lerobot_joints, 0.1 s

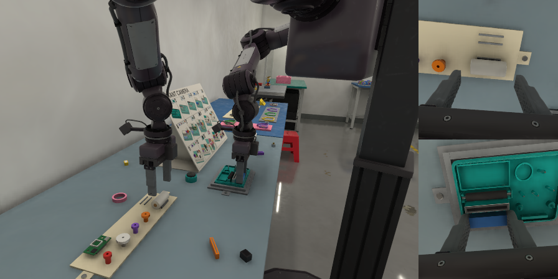R joints 73 -10 -119 95 -66 -19 -5, 238 83 36, 0 0 -100, 34 -94 0, 49. L joints 85 71 -122 113 -56 -15 -32, 346 324 67, 0 0 -100, 35 -94 0, 73. Torso joints 779. Base. Camera -124 742 391, 57 -76 -31, -80 -61 3
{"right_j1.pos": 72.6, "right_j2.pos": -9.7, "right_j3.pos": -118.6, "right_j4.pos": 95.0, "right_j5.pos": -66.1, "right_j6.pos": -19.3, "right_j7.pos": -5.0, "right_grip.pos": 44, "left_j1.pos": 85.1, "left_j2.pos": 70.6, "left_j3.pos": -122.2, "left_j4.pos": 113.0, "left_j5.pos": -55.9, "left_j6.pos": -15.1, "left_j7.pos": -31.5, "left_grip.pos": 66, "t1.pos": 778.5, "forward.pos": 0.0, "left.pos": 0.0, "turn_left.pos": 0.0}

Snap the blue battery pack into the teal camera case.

{"right_j1.pos": 72.7, "right_j2.pos": -9.4, "right_j3.pos": -118.4, "right_j4.pos": 95.6, "right_j5.pos": -66.2, "right_j6.pos": -19.4, "right_j7.pos": -4.7, "right_grip.pos": 35, "left_j1.pos": 85.3, "left_j2.pos": 70.8, "left_j3.pos": -122.1, "left_j4.pos": 113.3, "left_j5.pos": -56.1, "left_j6.pos": -15.2, "left_j7.pos": -31.3, "left_grip.pos": 66, "t1.pos": 778.1, "forward.pos": 0.1, "left.pos": 0.0, "turn_left.pos": 0.0}
